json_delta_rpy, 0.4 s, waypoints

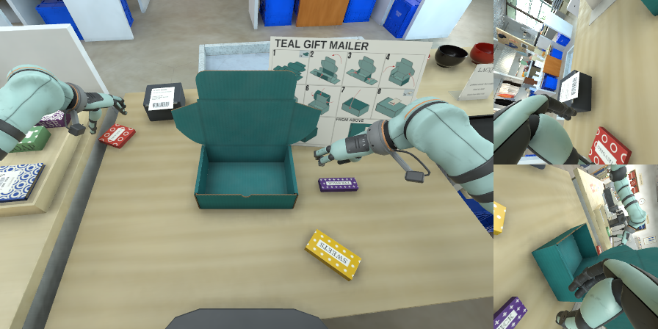R 478 -199 123, 38 0 -93, 0 100 0, 30, tips 12 18 105, 18 61 105, 3 61 105. L 623 377 120, 19 27 -95, -83 56 -1, 81, tips 13 11 103, 17 -86 105, 4 -89 105. Base. Head 0 45. Camera 146 1 548, 60 0 -80, 0 -100 0

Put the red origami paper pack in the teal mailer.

{"right": {"position": {"x": 0.3, "y": -0.2, "z": -0.4}, "grip": 0.38, "thumb": {"thumb_x": 0.1, "thumb_y": -0.2, "thumb_z": 0.0}, "index": {"index_x": 0.0, "index_y": 0.1, "index_z": 0.0}, "middle": {"middle_x": 0.0, "middle_y": 0.1, "middle_z": 0.0}}, "left": {"position": {"x": 45.3, "y": 47.4, "z": -15.8}, "rotation": {"roll": -3.0, "pitch": 2.3, "yaw": 11.7}, "thumb": {"thumb_x": 0.0, "thumb_y": 0.1, "thumb_z": 0.0}, "index": {"index_x": 0.1, "index_y": -3.4, "index_z": -1.4}, "middle": {"middle_x": 0.0, "middle_y": -0.2, "middle_z": 0.0}}}
